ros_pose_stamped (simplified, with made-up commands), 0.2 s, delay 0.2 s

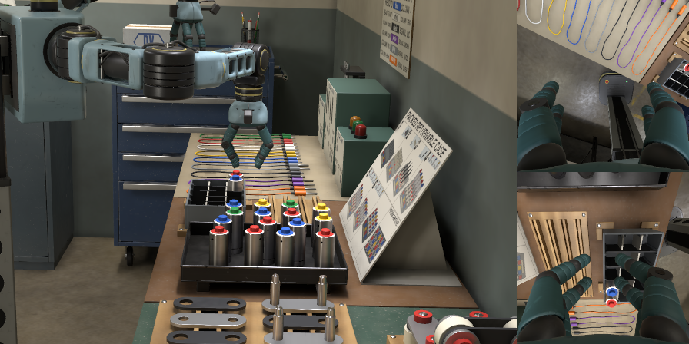R 411 -316 161, 1 1 -100, -90 43 0, 32, tips 18 -24 131, 19 24 131, -19 24 131, -19 -24 131. L 464 172 338, 0 0 -100, 0 -100 0, 112, tips 19 66 131, 19 -66 131, -19 -66 131, -19 66 131. Base. Camera -364 -1911 603, 43 86 -26, 90 -44 3
right_pose: {position: {x: 0.4109, y: -0.3161, z: 0.1611}, orientation: {x: -0.535, y: 0.845, z: 0.003, w: 0.006}}
right_gripper: {position: 0.0319}
right_thumb: {thumb_x: 0.0184, thumb_y: -0.0241, thumb_z: 0.1313}
right_index: {index_x: 0.0186, index_y: 0.0240, index_z: 0.1311}
right_middle: {middle_x: -0.0186, middle_y: 0.0243, middle_z: 0.1309}
right_ring: {ring_x: -0.0186, ring_y: -0.0241, ring_z: 0.1312}
left_pose: {position: {x: 0.4640, y: 0.1725, z: 0.3375}, orientation: {x: 1.000, y: 0.000, z: -0.001, w: 0.000}}
left_gripper: {position: 0.1117}
left_thumb: {thumb_x: 0.0186, thumb_y: 0.0661, thumb_z: 0.1310}
left_index: {index_x: 0.0186, index_y: -0.0661, index_z: 0.1311}
left_middle: {middle_x: -0.0186, middle_y: -0.0661, middle_z: 0.1311}
left_ring: {ring_x: -0.0186, ring_y: 0.0661, ring_z: 0.1310}
base: {forward: 0.0000, left: 0.0000, turn_left: 0.000}

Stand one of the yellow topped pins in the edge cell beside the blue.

right_pose: {position: {x: 0.3824, y: -0.4351, z: 0.1527}, orientation: {x: -0.535, y: 0.845, z: 0.001, w: 0.001}}
right_gripper: {position: 0.0321}
right_thumb: {thumb_x: 0.0184, thumb_y: -0.0247, thumb_z: 0.1313}
right_index: {index_x: 0.0186, index_y: 0.0247, index_z: 0.1309}
right_middle: {middle_x: -0.0186, middle_y: 0.0244, middle_z: 0.1309}
right_ring: {ring_x: -0.0186, ring_y: -0.0247, ring_z: 0.1312}
left_pose: {position: {x: 0.4642, y: 0.1730, z: 0.3374}, orientation: {x: 1.000, y: 0.000, z: -0.001, w: -0.001}}
base: {forward: -0.0001, left: -0.0001, turn_left: 0.000}
